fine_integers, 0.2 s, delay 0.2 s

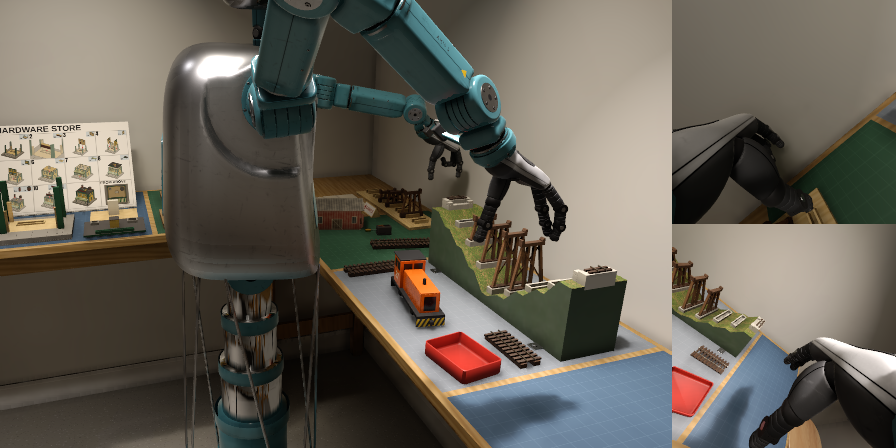R 372 -429 307, 0 0 -100, 100 0 0, 96, tips 15 -12 123, 21 106 124, 4 106 125. L 623 422 179, 1 0 -100, -99 -14 -1, 52, tips 15 -1 125, 15 -93 125, 6 -44 74. Base. Camera -95 -1207 608, 22 92 -32, 97 -23 2
37180,-42857,30733,22208,22217,18,9600,1503,-1201,12308,2121,10563,12425,404,10632,12533,62349,42153,17889,-23650,20624,-107,5246,1512,-86,12458,1470,-9287,12535,614,-4377,7398,0,0,0

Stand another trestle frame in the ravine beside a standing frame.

37177,-42855,30731,22209,22214,6,9600,1500,-1198,12309,2123,10560,12426,403,10630,12534,59052,51195,14529,-23658,20605,-105,5249,1520,-96,12460,1474,-9225,12533,616,-4378,7410,-1,22,0
